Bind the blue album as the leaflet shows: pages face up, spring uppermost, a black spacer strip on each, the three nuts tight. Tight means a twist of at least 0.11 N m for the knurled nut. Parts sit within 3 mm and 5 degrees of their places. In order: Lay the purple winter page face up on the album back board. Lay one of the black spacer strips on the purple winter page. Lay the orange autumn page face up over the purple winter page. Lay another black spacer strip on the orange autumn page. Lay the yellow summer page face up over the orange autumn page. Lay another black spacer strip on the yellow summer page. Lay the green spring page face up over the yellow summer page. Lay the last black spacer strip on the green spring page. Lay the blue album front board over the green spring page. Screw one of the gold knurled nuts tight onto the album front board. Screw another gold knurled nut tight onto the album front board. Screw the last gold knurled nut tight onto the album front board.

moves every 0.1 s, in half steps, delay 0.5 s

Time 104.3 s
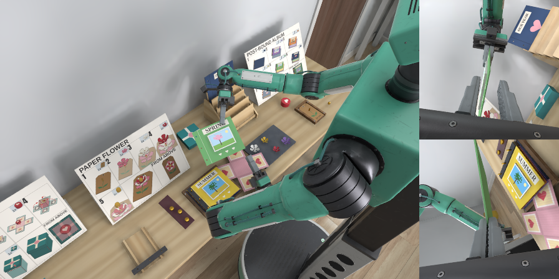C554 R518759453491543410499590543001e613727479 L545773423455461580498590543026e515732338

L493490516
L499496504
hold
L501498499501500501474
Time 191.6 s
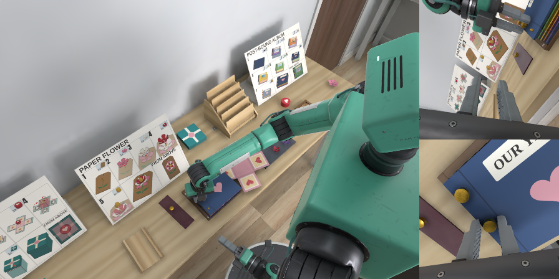C554 R495806389500600500594500533024e576731431 L513789342422503562512599509023e554739229

R503498500500392500500
R503498500500392500500
R501498499500392497500
R501498501500392497500
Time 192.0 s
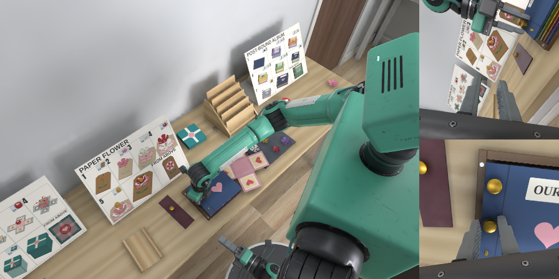C554 R495806388500600500553500585024e570724437 L513788342422503562512599509023e554739229

R500498500499394499500
R501498501500392500500
R503498500500392500500
R501498499499392499500
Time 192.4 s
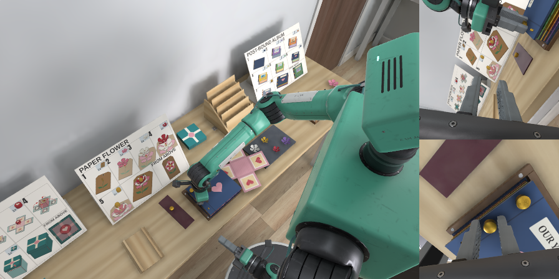C554 R495807388499600500467500595024e565718441 L513788342422503562512599509023e554739229

R501498499499394499500
R500496500501394499500
R501498499501394499500
R501498499500392500500
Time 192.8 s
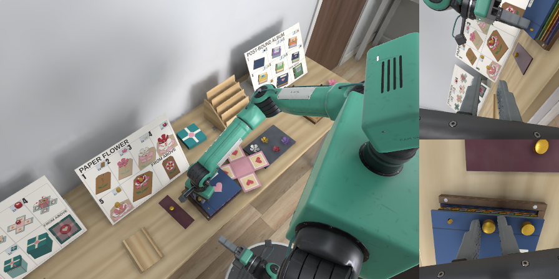C554 R495807389499600500410499545024e559711444 L513789342422503562512599509023e554739229

R503498500499392499500
R501496501500390497500
R503498500501392499500
R501498499500392500500
